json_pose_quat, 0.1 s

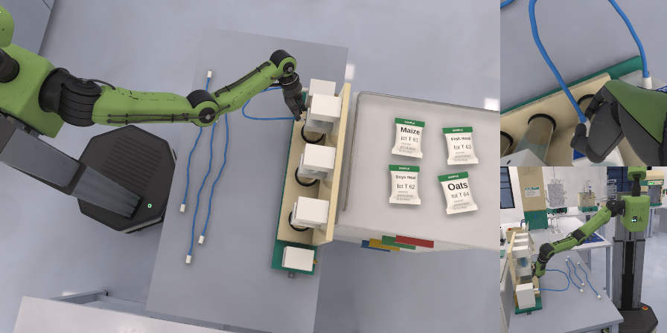R 385 -695 168, -59 -74 -32, 34 14 -93, 2, tips 23 35 105, 18 59 108, 6 45 63, -10 43 56. Base. Camera -109 -754 1533, 20 10 -97, 43 -90 -1
{"arm": {"position": [0.385, -0.695, 0.168], "rotation": [0.141, -0.335, -0.742, 0.564], "gripper": 0.002, "thumb": [0.023, 0.035, 0.105], "index": [0.018, 0.059, 0.108], "middle": [0.006, 0.045, 0.063], "ring": [-0.010, 0.043, 0.056]}, "base": [0.000, 0.000, 0.000]}

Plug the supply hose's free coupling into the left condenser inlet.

{"arm": {"position": [0.387, -0.700, 0.175], "rotation": [0.160, -0.316, -0.767, 0.534], "gripper": 0.000, "thumb": [0.022, 0.055, 0.093], "index": [0.024, 0.038, 0.093]}}
